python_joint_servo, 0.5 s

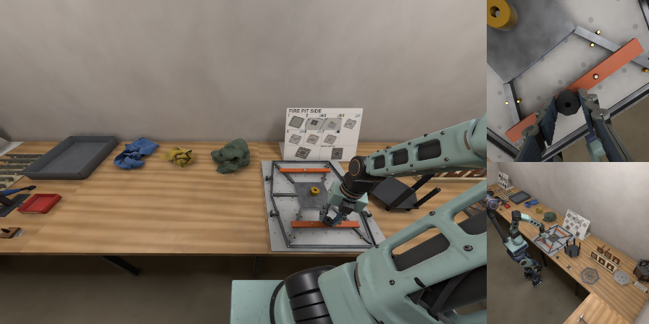R joints 82 23 52 134 -31 36 -164, 307 -194 923, 1 1 -100, -38 -92 -1, 34. Torso joints 370. Base. Camera 3 135 1511, 73 0 -69, 0 -100 0
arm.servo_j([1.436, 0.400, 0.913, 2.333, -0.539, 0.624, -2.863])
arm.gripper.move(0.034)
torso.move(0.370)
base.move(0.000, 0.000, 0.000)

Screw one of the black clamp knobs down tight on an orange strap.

arm.servo_j([1.392, 0.395, 0.863, 2.339, -0.533, 0.596, -2.544])
arm.gripper.move(0.025)
